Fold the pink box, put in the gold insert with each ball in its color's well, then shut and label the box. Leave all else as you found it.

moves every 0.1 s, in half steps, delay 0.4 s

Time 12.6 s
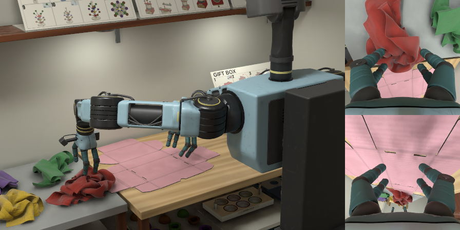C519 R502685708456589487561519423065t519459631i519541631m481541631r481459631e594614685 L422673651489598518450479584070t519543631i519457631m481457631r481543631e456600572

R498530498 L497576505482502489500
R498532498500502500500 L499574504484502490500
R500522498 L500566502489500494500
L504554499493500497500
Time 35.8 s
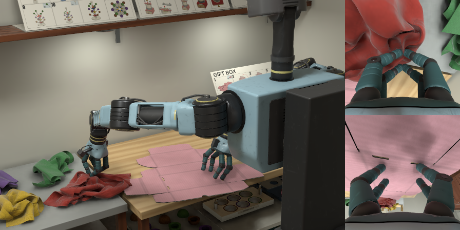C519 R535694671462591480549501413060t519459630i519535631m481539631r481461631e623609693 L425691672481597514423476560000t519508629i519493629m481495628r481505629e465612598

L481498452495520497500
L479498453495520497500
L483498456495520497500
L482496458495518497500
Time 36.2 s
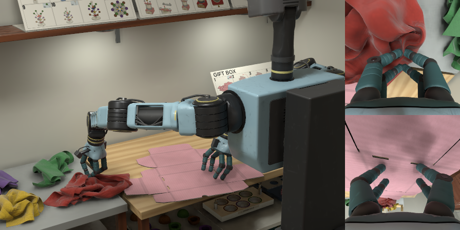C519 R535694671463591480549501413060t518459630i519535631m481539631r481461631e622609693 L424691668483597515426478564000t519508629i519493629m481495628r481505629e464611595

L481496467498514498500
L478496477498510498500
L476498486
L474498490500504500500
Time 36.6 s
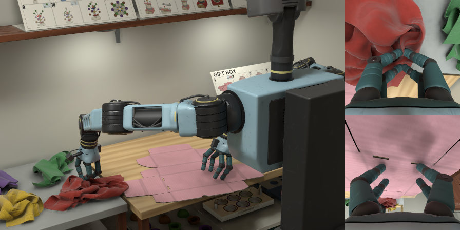C519 R535694671463591480549501413060t518459630i519536631m481539631r481460631e623609693 L420691660486598514433480572000t518508629i519493629m481495628r481505629e461611589

L475498494
L475498494502502502500
L473498494501502504500
L473498494501502504500
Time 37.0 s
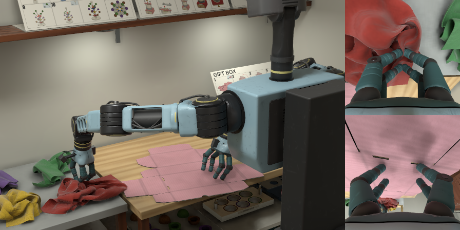C519 R535694671463591480549501413060t518459630i519536631m481539631r481460631e623609693 L416690656488598514437482576000t518508629i519493629m481495628r481505629e460611587

L471496494501502504500
L471496494502502502500
L477498493
hold
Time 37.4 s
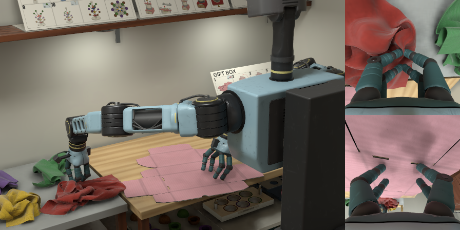C519 R535694671463591480549501413060t518459630i519536631m481539631r481461631e623609693 L411690655488598515438481576000t518508629i519493629m481495628r481505629e461612588

hold
L490498498499500504500
hold
hold
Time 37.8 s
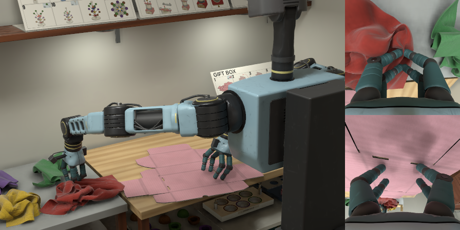C519 R535694671462590480549501413060t518459630i519535631m481539631r481461631e622609693 L409690655489598516439480577000t518508630i519493629m481495628r481505629e462613590

hold
L483498494501500504500
L476498491
L470498490
L468498489503500504500
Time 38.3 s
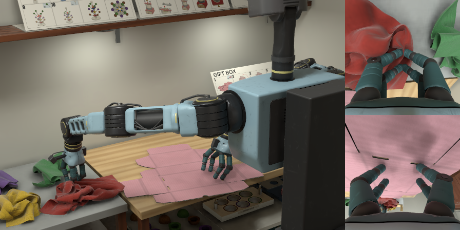C519 R535694671462590480550501413060t518459630i519535631m481539631r481461631e622609693 L408690655488598516440480577000t518508630i519493629m481495628r481505629e462614590

L466496489t501477485
R510518500 L466496489
L470496488
Lt502478486
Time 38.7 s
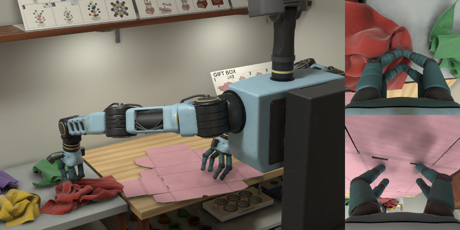C519 R534694671462590480550501413060t518458630i519534631m481539631r481461631e622609693 L407690654488598516440480577000t518508630i519493629m481495628r481505629e462614591

Lr500468476
hold
hold
R514520502 L482498489i500537473
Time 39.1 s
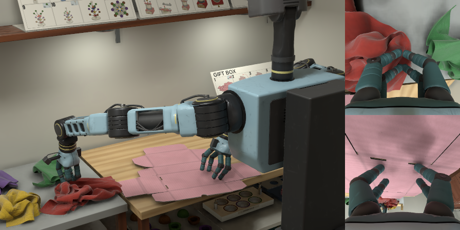C519 R533694670461590479549501413059t518456630i519531631m481539631r481461631e622609693 L404690654489598517440479577000t516506629i519492630m481495628r481505629e464616594

R514522502 L479498483m500532476
L479500479
L478500477499500504500
L477502479
L476500477
L476500477
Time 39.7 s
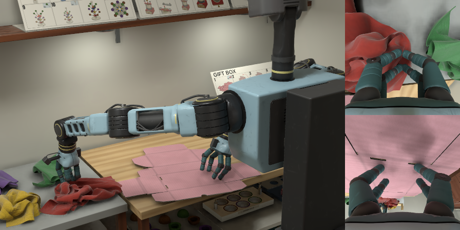C519 R533694670461590479549501413058t518456630i519531631m481539631r481461631e622609693 L404690654488598517440479577000t516506629i519492630m481495628r481505629e464616594

L476500475499500504500
L474500476
L479500481498500502500
L481498483
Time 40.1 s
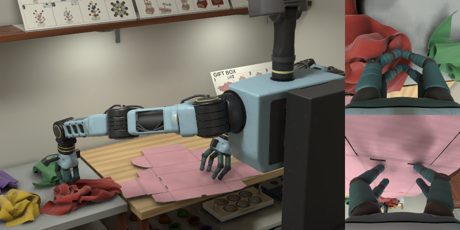C519 R533694670461590479549501413058t518456630i519530631m481539631r481461631e622609693 L403691652488598517440479577000t516506629i519492630m481495628r481505629e463616593

hold
hold
hold
hold
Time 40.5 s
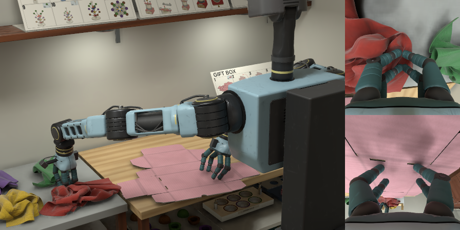C519 R533694670461590480549501413057t518456630i519529630m481539631r481461631e622609693 L402692649488598517440480577000t516505629i519491630m481495628r481505629e463616591

hold
L493494497499498504500
L507494505499496504500
L518492511
L525492518501496504500
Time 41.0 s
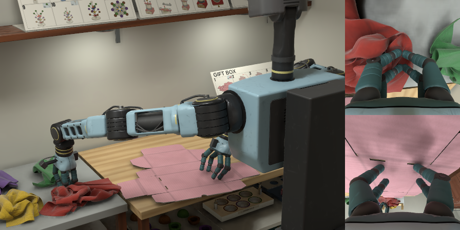C519 R533694670461590479549501413057t518456630i519529630m481539631r481461631e622609693 L402692649489598516439480577000t516505629i519491630m481495628r481505629e463616591

L534492527500494502500
L542492536500492502500
R516514502 L549494545500490502500
R514506500 L552496549502488502500
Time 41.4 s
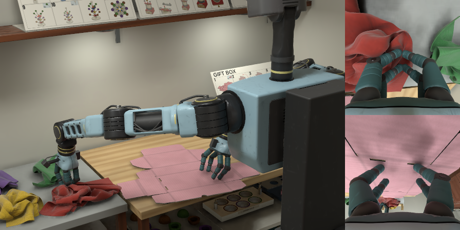C519 R533694670461590480549501413057t518456630i519529630m481539631r481460631e622609693 L404691650487598516438480576000t516505629i519492630m481495628r481505629e462615589

R510498499 L552498551502488502500
R506490499498500498500 L550500551502486502500
R501488504498510500500 L548498549502488502500
R497486509500520500500 L550498549502488502500
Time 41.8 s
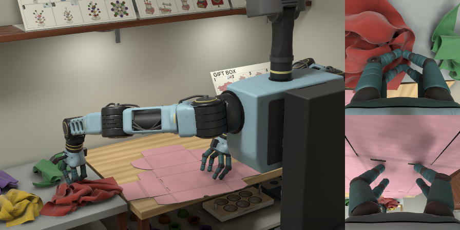C519 R534694671463591480550501413057t518457630i519531630m481539631r481461631e622609693 L410691656486598515435479573000t516506629i519492630m481495628r481505629e461613588

R494488513500528500500i500503500m500502500r500498500 L550498549502488502500e520494541
R494492513500530500500 L550500547502488502500
R495496509500522500500 L535500533502490502500
hold
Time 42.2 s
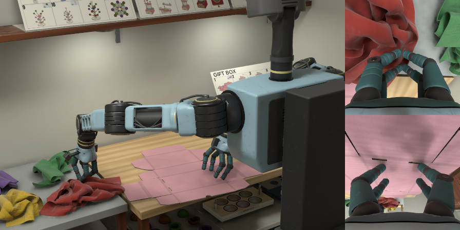C519 R535693671463591480548500412063t519459631i519539631m481540631r481460631e623608693 L417691665484597515430478568000t516506629i519492630m481495628r481505629e462612592

hold
hold
hold
hold
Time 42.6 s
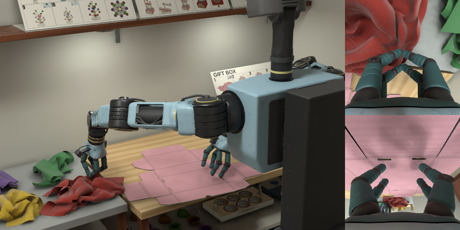C519 R534692674461591486534500406065t519459631i519541631m481541631r481459631e623607693 L424691672482597515426476563000t516506629i519492630m481495628r481505629e465611597

hold
hold
R502500500 L506498497
hold
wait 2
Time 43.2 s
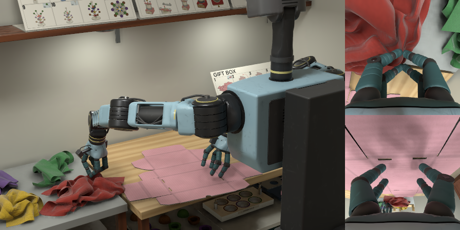C519 R534692674460591486534500406065t519459631i519541631m481541631r481459631e623607693 L424691672482597515426476562000t516506629i519492630m481495628r481505629e465611598

R502502498
R505510495500498500500
R509518495498494502500
R509518495
hold
R506510497
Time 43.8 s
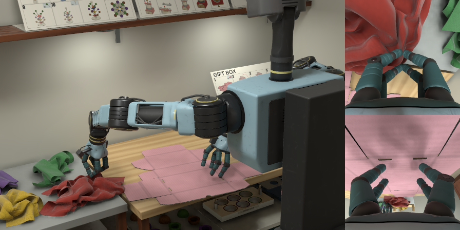C519 R534692674460591486534500406065t519459631i519541631m481541631r481459631e623607693 L424691672482597515426476562000t516506629i519492630m481495628r481505629e465611597

R504514497i500501500
R504516497502496500500t500500501
R506518499502494500500
R506518499500490500500
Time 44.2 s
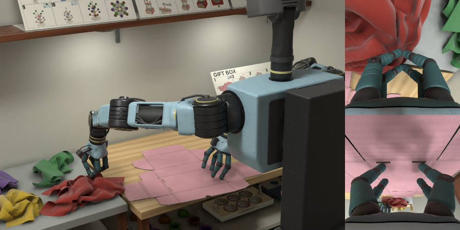C519 R534694673460590484536500407065t519459631i519540631m481541631r481459631e624608693 L424691672482597515426476562000t516506629i519492630m481495628r481505629e465611597

R506518499500488500500
R506518499500488500500i500502501
R504518497498488500500
R502518498498488498500
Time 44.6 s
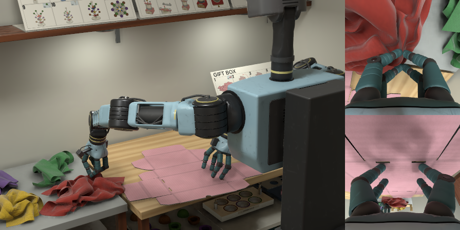C519 R534694673460590485537500407065t519459631i519540631m481541631r481459631e623609693 L425691671482597516426476562000t516506629i519492630m481495628r481505629e465611598

R502516498496488499500
R504518497496488499500
R504518497496488501500
R506518497496486501500i500499500
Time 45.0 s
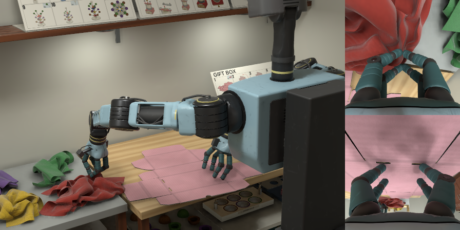C519 R535694673461591484542502409066t518459631i519542631m481541631r481459631e624609693 L425691672482597516426476562000t516506629i519492630m481495628r481505629e465611598

R506518497496486499500t500499501
R506518497496486499500
R503518495496486499500i500498500
hold
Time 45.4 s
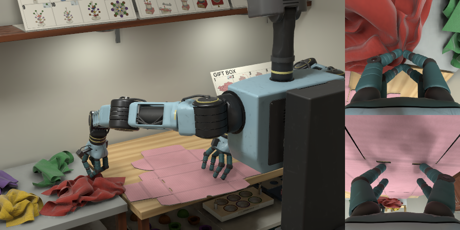C519 R535694673462591482545502411066t519460631i519542631m481541631r481459631e623609693 L425691671482597516426476562000t516506629i519492630m481495628r481505629e465611598

hold
Rt500499502
Ri500498500
hold
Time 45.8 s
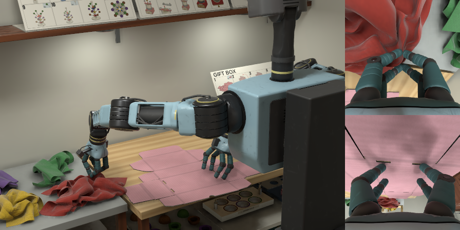C519 R535694673463591481550502414067t519459631i519542631m481541631r481459631e623609693 L425691671482597516426476562000t516506629i519492630m481495628r481505629e465611598

hold
R502496498494494499500t499500501i500498500
R502474498
R502452498i500498500
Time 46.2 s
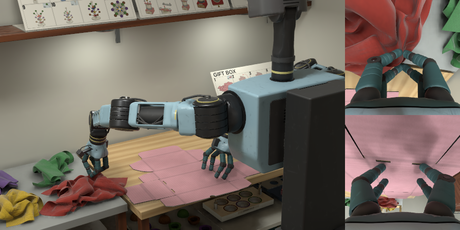C519 R535694673463591480552502414067t519459631i519542631m481541631r481459631e623609693 L425691671482597516426476562000t516506629i519492630m481495628r481505629e465611598

R495438493496498501500t500500499i500499500
R468448473495504505500i500501500
R432466454494508511500
R402482438492512515500
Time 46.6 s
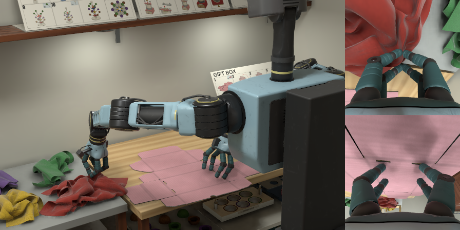C519 R536693673464591479553502415066t518458632i519541631m481541631r481459631e624609693 L425691672482597515426476562000t516506629i519492630m481495628r481505629e465611598

R387490434493514517500e409510487
R384492431493516517500
R386490428493516519500
R388490428493516519500
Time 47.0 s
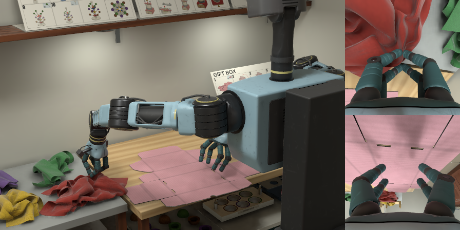C519 R531685670462590477552500414066t518459631i519540631m481541631r481459631e622606693 L425691672482597515426476562000t516506629i519492630m481495628r481505629e465611597

R388490428493516519500
R386490430493516519500
R386490430493516519500
R386490430493516521500e415526446
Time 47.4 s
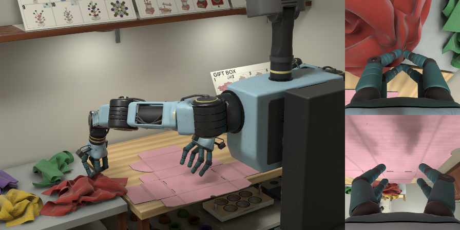C519 R512683659453585477545501411066t518459631i519541631m481541631r481459631e608608690 L424691672482597515426476562000t516506629i519492630m481495628r481505629e465611597

R386490430493516521500
R389496432495516519500
R395504435494516517500
R417520448496512513500
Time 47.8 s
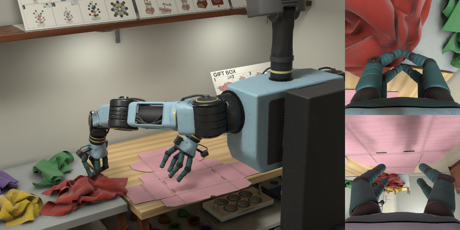C519 R494682648443579478537501407066t518459631i519541631m481541631r481459631e593612684 L424691672482597515426476562000t516506629i519492630m481495628r481505629e465611597

R440534463
R462546479499504506500
R476548487
R487544492
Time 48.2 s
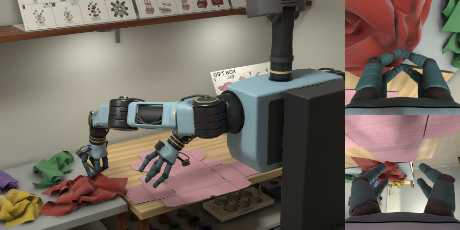C519 R475681637434572480529500404066t518459631i519541631m481541631r481459631e580617674 L424691672482597515426476562000t516506629i519492630m481495628r481505629e465611597

R495536495
R500532498
R504526499
R504518501
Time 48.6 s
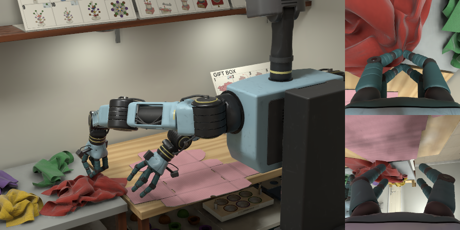C519 R466687632431570481526499404066t518459631i519541631m481541631r481459631e574623664 L424691672482597515426476562000t516506629i519492630m481495628r481505629e465611598

Rt501501500
R502512500 L500500500
hold
Rt502501501
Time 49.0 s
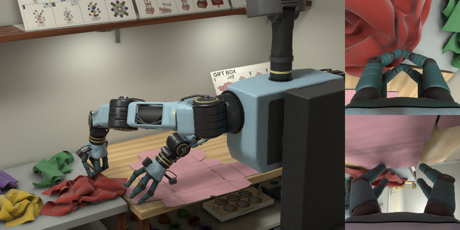C519 R465692632430569481526500403067t517458631i519541631m481541631r481459631e573627661 L425691672482597515426476562000t516506629i519492630m481495628r481505629e465611598

hold
Rt503502501
hold
Ri500499500
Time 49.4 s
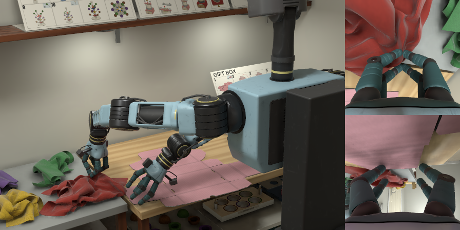C519 R465693632430569482526501403067t517458630i519541631m481541631r481459631e572627660 L425691672482597515426476562000t516506629i519492630m481495628r481505629e465611598

Rt503501501
Rt504501501
hold
hold
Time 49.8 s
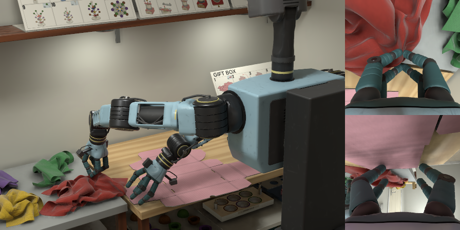C519 R465693632430569483526502403066t517459631i519542631m481541631r481459631e572627660 L425691672482597515426476562000t516506629i519492630m481495628r481505629e465611598

Rt504501500
hold
hold
hold
Rt503501501
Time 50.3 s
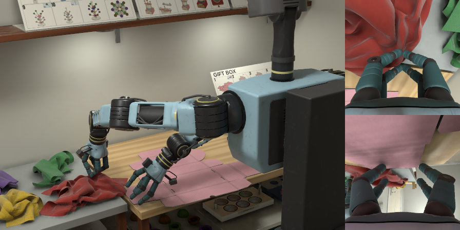C519 R465693632430569483526503403065t518459631i519541631m481541631r481459631e572627660 L425691672482597515426476562000t516506629i519492630m481495628r481505629e465611598

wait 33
R506498499e501494504
R504486501
R494482515493498497500t502500501
R486486528496496499500
R484496529498494500500
R489510522t498500499
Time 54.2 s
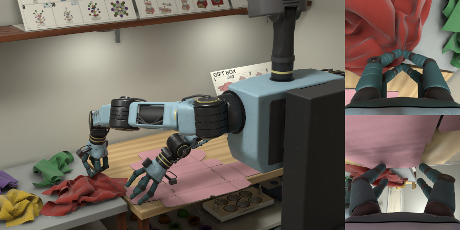C519 R465693632430569483526503404065t519459631i519541631m481541631r481459631e572627660 L425691672482597515426476562000t516506629i519492630m481495628r481505629e465611598

R496522513
R501528506 L504498499
R504524501 L508498511503504504500
L512498525507508509500
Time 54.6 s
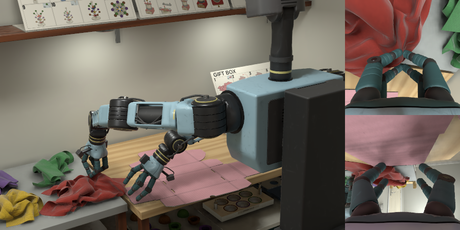C519 R463691635431570481527500404065t521459632i519541631m481541631r481459631e571626660 L424691672482597515426476562000t516506629i519492630m481495628r481505629e465611598

Rt501499501 L511500535510512513500
R502522502500498498500i500501501 L512500539512514514500
Rt501499501 L510498539512512512500
L505498536512510512500
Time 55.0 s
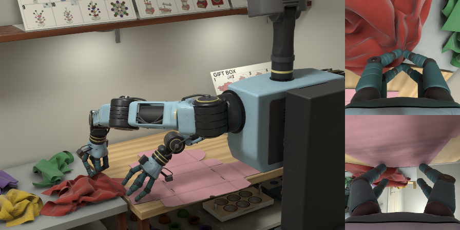C519 R461692637430569480528500404065t518460631i519541631m481541631r481459631e571628657 L425690672481597516426475563000t516506629i519492630m481495628r481505629e465611598

Rt502497501 L501498532512508510500
L496500529509504509500
L492500526509502509500
L489500524509500509500
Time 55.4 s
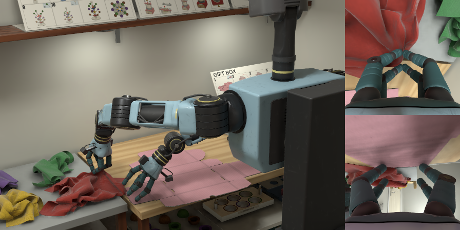C519 R461692637430569480528500404065t518460631i519541631m481541631r481459631e571628657 L427690678476594523432467566000t516506629i519492630m481495628r481505629e466611599

Rt502497501i500500501 L489500524509500509500
Rt502497501 L489500524509500507500
hold
Rt503497501 L492502511
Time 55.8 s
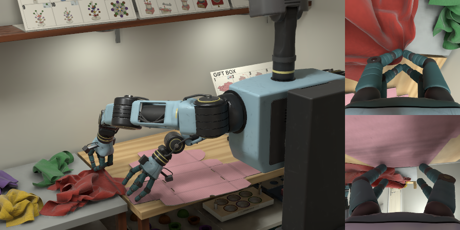C519 R461692637430569480528500404065t518460631i519541631m481541631r481459631e571629656 L427689682471591529437459566000t517506629i519492630m481495628r481505629e467611600

hold
Ri500502501
hold
Ri500503501
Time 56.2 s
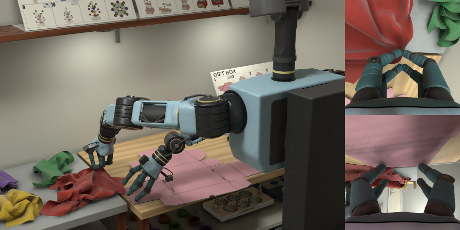C519 R461692637430569480528501404065t518459631i519540631m481541631r481459631e571628656 L426689685468589533438454564000t517506629i519492630m481495628r481505629e467612601

Rt503499500i500504501
hold
hold
Ri500505500
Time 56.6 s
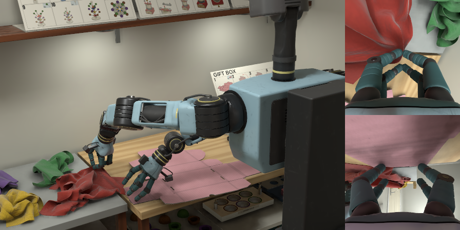C519 R461692637430569480529501404065t518458631i519539631m481541631r481459631e571628656 L426689686468588533438453564000t516506629i519492630m481495628r481505629e468612601

hold
Rt502500500
Ri500506500
hold
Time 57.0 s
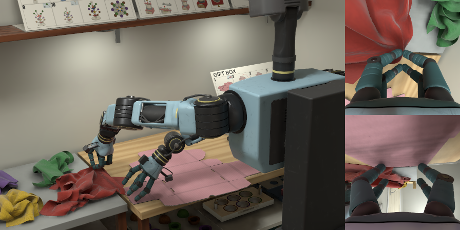C519 R461692637430569479529501404065t519458631i519539631m481541631r481459631e571629657 L426689686468588533438453564000t516506629i519492630m481495628r481505629e468612601

Ri500506501
hold
Rt502500501i500507501
hold
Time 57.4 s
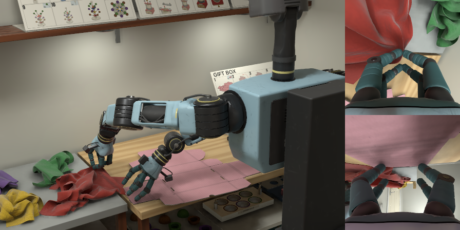C519 R461692637430569480529501404065t519458631i519540631m481541631r481459631e571629656 L426689686468588534438453564000t516506629i519492630m481495628r481505629e467612601

hold
hold
Ri500508500
hold
